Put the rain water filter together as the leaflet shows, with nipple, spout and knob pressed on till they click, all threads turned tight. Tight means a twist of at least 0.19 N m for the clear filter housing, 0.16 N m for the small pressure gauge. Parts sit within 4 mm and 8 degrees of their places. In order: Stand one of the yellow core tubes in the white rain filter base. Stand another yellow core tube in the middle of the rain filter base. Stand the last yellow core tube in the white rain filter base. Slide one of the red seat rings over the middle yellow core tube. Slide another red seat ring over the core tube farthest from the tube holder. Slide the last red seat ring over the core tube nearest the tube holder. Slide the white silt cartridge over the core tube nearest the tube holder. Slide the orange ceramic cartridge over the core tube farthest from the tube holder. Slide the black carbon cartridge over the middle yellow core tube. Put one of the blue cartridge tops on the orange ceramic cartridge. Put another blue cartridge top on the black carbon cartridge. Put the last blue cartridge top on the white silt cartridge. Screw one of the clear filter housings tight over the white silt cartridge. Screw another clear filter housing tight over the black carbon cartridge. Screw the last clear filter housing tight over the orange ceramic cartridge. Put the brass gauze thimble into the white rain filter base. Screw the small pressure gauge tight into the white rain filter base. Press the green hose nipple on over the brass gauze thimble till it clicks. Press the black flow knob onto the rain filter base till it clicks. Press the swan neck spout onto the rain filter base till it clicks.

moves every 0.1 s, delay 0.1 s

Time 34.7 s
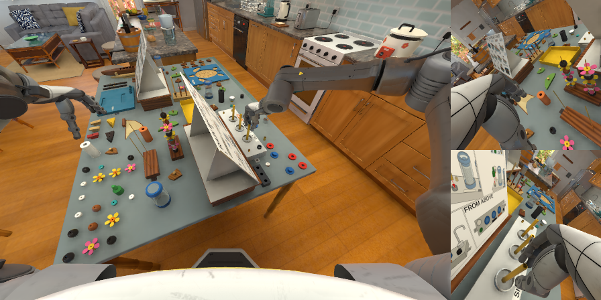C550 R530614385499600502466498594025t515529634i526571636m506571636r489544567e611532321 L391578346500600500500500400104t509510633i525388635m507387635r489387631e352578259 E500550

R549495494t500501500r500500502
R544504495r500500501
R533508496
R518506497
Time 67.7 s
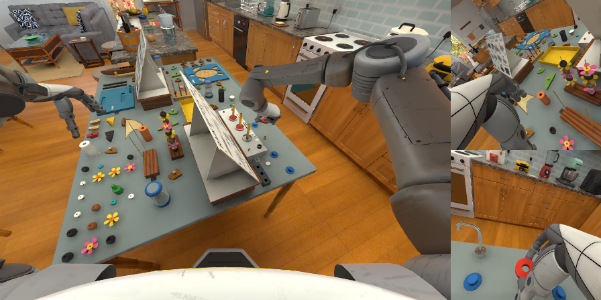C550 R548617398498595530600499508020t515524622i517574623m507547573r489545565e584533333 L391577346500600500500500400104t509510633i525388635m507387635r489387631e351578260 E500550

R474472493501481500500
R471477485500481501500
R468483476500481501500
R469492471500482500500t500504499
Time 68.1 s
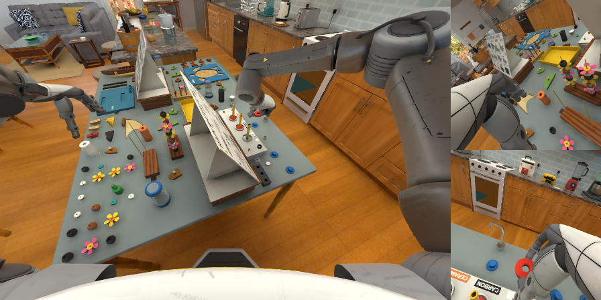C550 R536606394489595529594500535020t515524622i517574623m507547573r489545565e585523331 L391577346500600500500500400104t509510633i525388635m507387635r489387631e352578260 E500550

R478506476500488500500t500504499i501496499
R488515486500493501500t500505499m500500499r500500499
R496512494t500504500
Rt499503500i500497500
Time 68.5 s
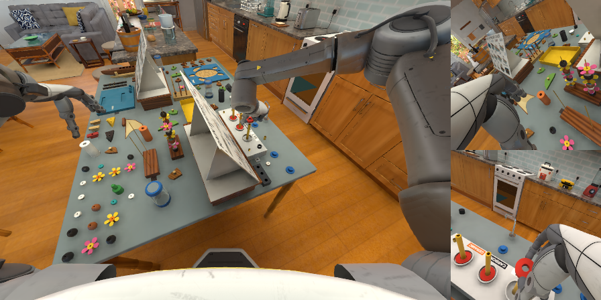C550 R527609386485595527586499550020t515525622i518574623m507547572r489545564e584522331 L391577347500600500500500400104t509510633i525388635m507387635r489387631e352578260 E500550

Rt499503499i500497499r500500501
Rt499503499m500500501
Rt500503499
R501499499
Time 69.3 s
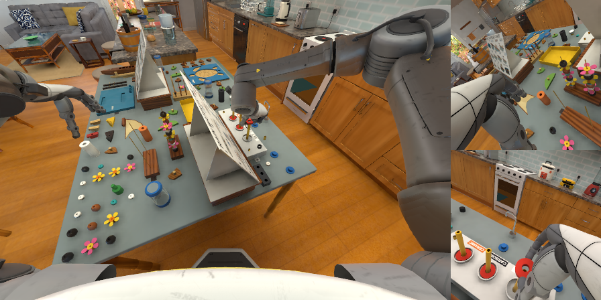C550 R527611386484595527586500550020t515524622i517574623m507547573r489545565e584523332 L391577347500600500500500400104t509510633i525388635m507387635r489387631e352578260 E500550

R501504499t499503499
R501504499t499503499
R501506499t499503499
R501509499t499503500
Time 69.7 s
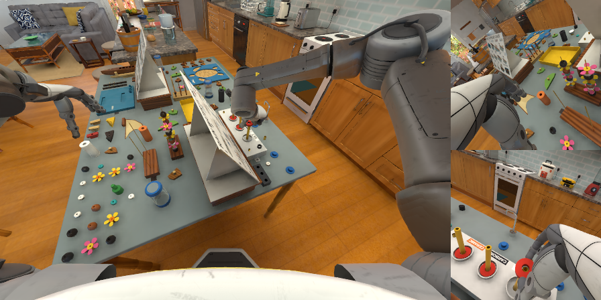C550 R527613386484595527587500550020t515524622i517574623m507547573r489545565e583524332 L391577347500600500500500400104t509510633i525388635m507387635r489387631e352578260 E500550

R501515499t499503500
R501523498t499503499
R501528499500500500500t499504499
R501529499t499504499
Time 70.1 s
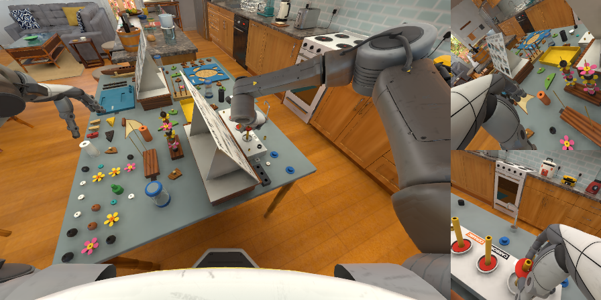C550 R527621386484595527586500550020t515524622i517574623m507547573r489545565e582529333 L391577347500600500500500400104t509510633i525388635m507387635r489387631e352578260 E500550

R501526499t499503500
R501520499t499503500
R501512499t499503499
R501507498t499504499
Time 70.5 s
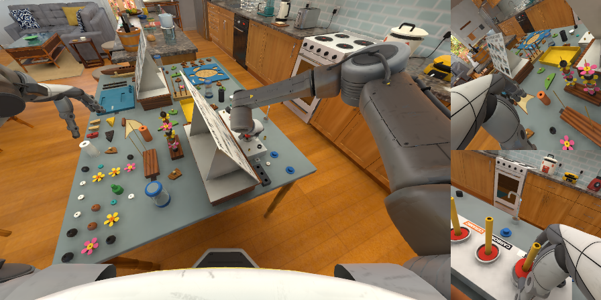C550 R527632386485595527587500550020t515524622i517574623m507547573r489545565e580536335 L391577346500600500500500400104t509510633i525388635m507387635r489387631e352578260 E500550

R501503498t499504499
Rt499503499
Rt499503499
Rt499503500
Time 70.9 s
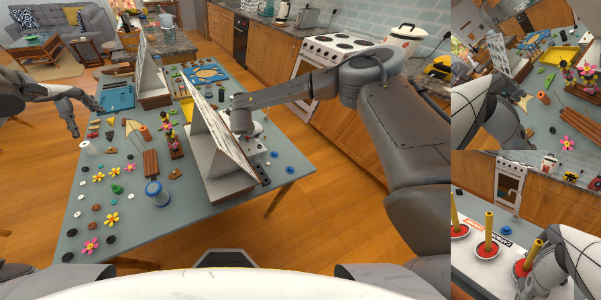C550 R527633385485595527587500550020t515524622i517574623m507547573r489545565e580538335 L391577347500600500500500400104t509510633i525388635m507387635r489387631e352578260 E500550

Rt499503500
Rt499503500
Rt499504499 Lr499511501
Rt499504499 Lr499545493
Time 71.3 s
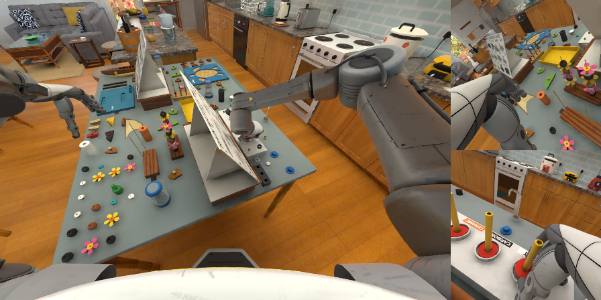C550 R527633385485595527587500550020t515524622i517574623m507547573r489545565e580538335 L391577347500600500500500400104t509510633i525388635m507387635r489387631e352578260 E500550

Rt499504499 Li501500500r500563468
Rt499503499 Lr501552444
Rt499503499 Lr502522451
Rt499503499
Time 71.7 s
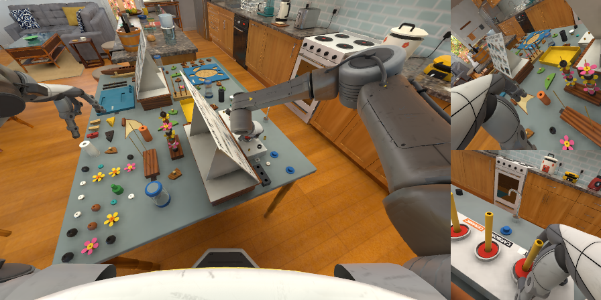C550 R527633385485595527587500550020t515524622i517574623m507547573r489545565e580538335 L391577347500600500500500400104t509510633i526388635m507387635r489457587e352578260 E500550

Rt499503500 Lr500499492
Rt499503500 Lt500498501i500501500r500500498
Rt499502500i500499500 L494498501500498500500t501494501i500504501m500504500
Rt500500499i500501500 L482498504500494500500t501491501i500507501m500507500
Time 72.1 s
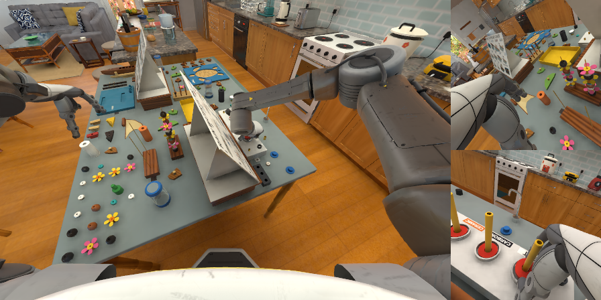C550 R527633386485595527587500550020t515524622i517574623m507547573r489545565e580538335 L390577347500600500501500400104t509509633i526389635m507388635r489456572e352578260 E500550

R501498499 L470502508500489500500t502490500i500510500m500510500
Rt500499500 L462507510500485500500i500510500m500510500
R502495496t500498500i500501500 L461512510500483501500i500509499m500511500
R505489492t500498500i500502500 L464516510500483501500t500498499i500509500m500511500
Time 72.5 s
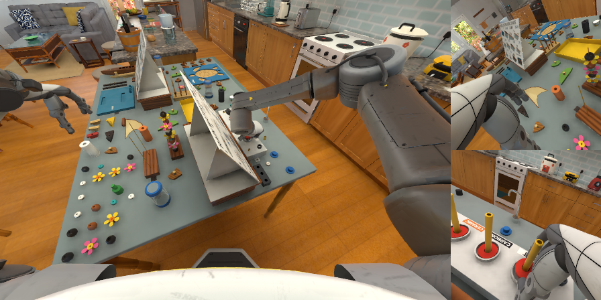C550 R527633385485595527587500550022t515523622i517576623m507547573r489545565e580538335 L377579351501600500518499402081t511497634i526401636m506400635r489456572e351577258 E500550

R508478487499500500500t499497500i499504500 L467519509501483501500t501494500i500510500m500511500
R511469482498500499500t500498500m500500503r500499503 L469520508501482501500t501491500i500505500m500510500
R513464484495500497500i500503500m500500505r500499505 L471522508500482501500t502490500i500505500m500505500
R513463488490500494500m500500505r500499505 L471523508500482501500t500499500i500501500m500501500
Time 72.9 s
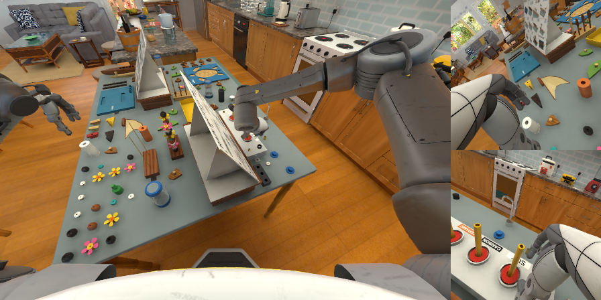C550 R531623380486596525586500550027t515520622i517580624m507547575r489544567e584531333 L362587355501600500543499410062t512491634i526411635m506413635r489456572e352580257 E500550

R512464492487500492500m500500504 L471525508501483501500t501485499i499510499m500508498r500500498
R511466493486500492500 L470527508501483501500t500499500i500502500m500501500r501500500
R512473492487500493500r500500501e499482495 L469529509500482501500t500498500i500501500
R514481491490500495500 L468530509500483501500t500502500r500500501
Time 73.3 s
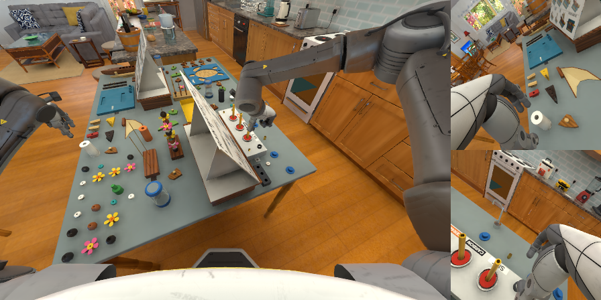C550 R536608375496600508586500550027t515520622i517581624m507547580r489543571e587520330 L349599359501600500564499423050t513483634i525417635m506417635r490456571e354584258 E500550

R511489493494500497500 L474529509500487501500
L483525509501492501500
R502499498 L492517506501496502500
L498508502
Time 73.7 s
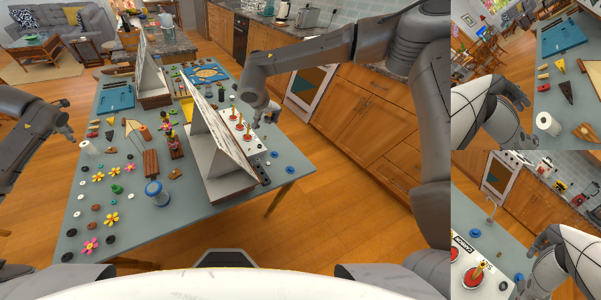C550 R539604373500600500586500550027t515520622i517581624m507547580r489544571e588516328 L338610363501600500576499435052t513483634i525416635m506415635r489456572e356589261 E500550

L501501499
hold
hold
hold
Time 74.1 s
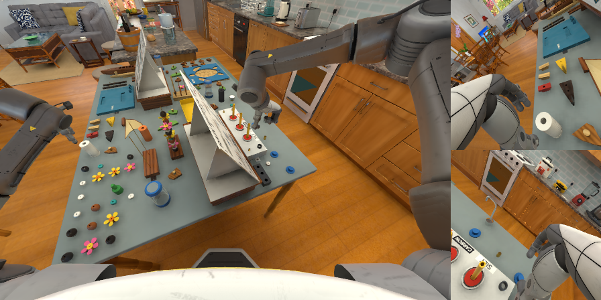C550 R539604373500600500586500550027t515520622i517581624m507547580r489544571e588516328 L338612363500600500576500436052t513483634i525416635m506415635r489456572e357590262 E500550

hold
L502498499
R501499499 L502497498
hold
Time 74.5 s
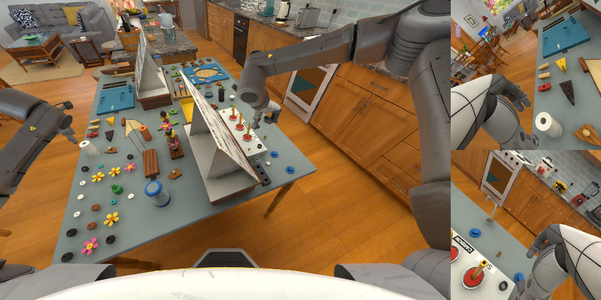C550 R539604373500600500586500550027t515520622i517581624m507547580r489544571e588516328 L338611363500600500576500436052t513483634i525416635m506415635r489456572e357590262 E500550

hold
hold
hold
hold
